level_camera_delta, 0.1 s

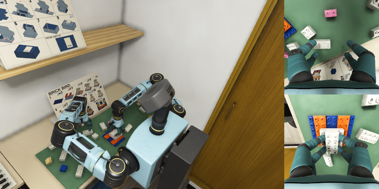R -44 967 856, -1 100 1, -79 -2 62, 27, tips 18 -20 130, 19 22 131, -19 22 131, -19 -21 130. L -262 942 832, 0 100 0, -93 0 -36, 74, tips 19 45 131, 19 -45 131, -19 -44 131, -19 44 131. Base. Camera 1027, 8 59 80, 99 -14 0

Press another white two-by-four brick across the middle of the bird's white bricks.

R500497500500500500506t500496500i500504500m500504500r500496500 L513515523500498500499i500501500m500500500r500500499
